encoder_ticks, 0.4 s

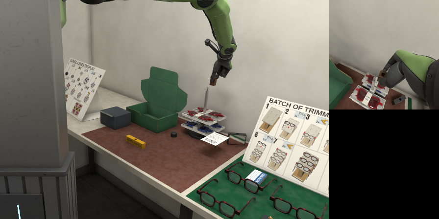R joints -51 96 63 17 141, 413 -669 297, 24 27 -93, 74 -67 -1, 9, tips 15 29 124, 15 62 125, 7 45 63, -10 42 56. Torso joints 906. Base. Camera -805 -315 578, 94 -10 -34, -8 -99 7
1471,3140,2762,2236,3658,9,15,29,124,15,62,125,7,45,63,-10,42,56,906,0,0,2048

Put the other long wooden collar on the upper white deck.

1444,3175,2805,2170,3712,0,17,48,118,18,44,119,7,45,63,-10,41,57,906,0,0,2048
